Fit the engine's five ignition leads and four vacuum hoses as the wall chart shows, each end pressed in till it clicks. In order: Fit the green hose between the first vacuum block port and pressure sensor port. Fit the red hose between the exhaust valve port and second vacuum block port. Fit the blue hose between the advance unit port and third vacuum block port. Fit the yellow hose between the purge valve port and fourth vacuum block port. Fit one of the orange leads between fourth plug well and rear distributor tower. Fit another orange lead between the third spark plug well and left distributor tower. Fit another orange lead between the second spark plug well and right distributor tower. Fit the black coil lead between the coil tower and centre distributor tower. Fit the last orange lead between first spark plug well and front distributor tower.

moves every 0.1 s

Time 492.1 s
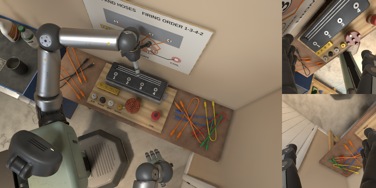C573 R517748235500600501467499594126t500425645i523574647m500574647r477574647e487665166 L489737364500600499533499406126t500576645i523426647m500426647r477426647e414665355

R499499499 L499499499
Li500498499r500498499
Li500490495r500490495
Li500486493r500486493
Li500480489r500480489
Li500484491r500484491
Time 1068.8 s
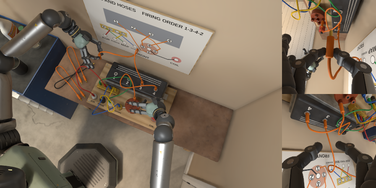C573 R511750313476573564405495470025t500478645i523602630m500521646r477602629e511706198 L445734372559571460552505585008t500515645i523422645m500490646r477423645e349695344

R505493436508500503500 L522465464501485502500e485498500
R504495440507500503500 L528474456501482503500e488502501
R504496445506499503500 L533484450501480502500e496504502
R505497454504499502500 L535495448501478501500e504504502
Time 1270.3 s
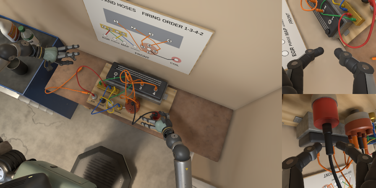C573 R522788306472566570406495466027t500477644i523596634m500521646r477594635e547754182 L405750373576565505437576483020t500519645i523397629m500482647r477397629e304710306

R510495480r500507495 L510496478508491502500e484501487
R515489472r500505496 L512494471511488503500
R518485468i500502498r500504497 L512493470512486503500
R517477475i500501499 L513495472511486503500
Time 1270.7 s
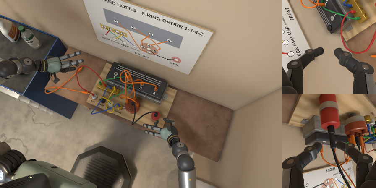C573 R529783294472566570406496466027t500477645i523602630m500521646r477602630e548738170 L411748361570565529437576484020t500519645i523397629m500482647r477397629e297711301

R515470486 L513496474510487503500
R512462496 L509498482507492502500
R510458502e504521509 L503499492503497501500
R506457505
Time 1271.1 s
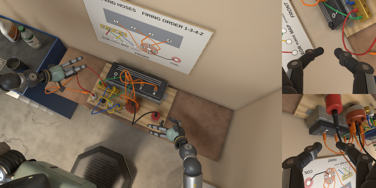C573 R534767293472565570406496466027t500477645i523602629m500521646r477603629e547730167 L414747356565564541436575483020t500519645i523397629m500482647r477397629e297709300

R502457506
R500457507500499500500
R498453511503497503500e506504534
R496453515505496506500e506492530
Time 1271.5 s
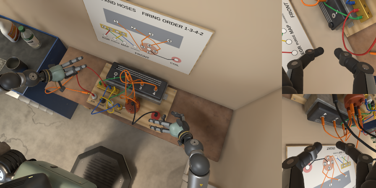C573 R534748298467562571407493464027t500477645i523602629m500521646r477603629e550739181 L414747356565564541436575483020t500519645i523397629m500482647r477397629e297709300

R495455516505495507500e504489527
R492457517506495507500e504486524
R486460517506495506500e502486520
R478463516506495506500e501491521
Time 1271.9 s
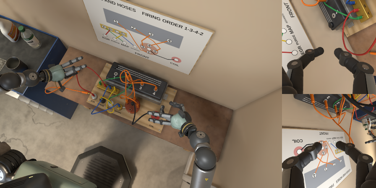C573 R530730305456553573411487456027t500477645i523602629m500521646r477603629e551733191 L414747356565564541436575483020t500519645i523397629m500482647r477397629e297709300

R468466514506495507500
R461470512507495507500
R458478509507495507500
R458483506506495508500
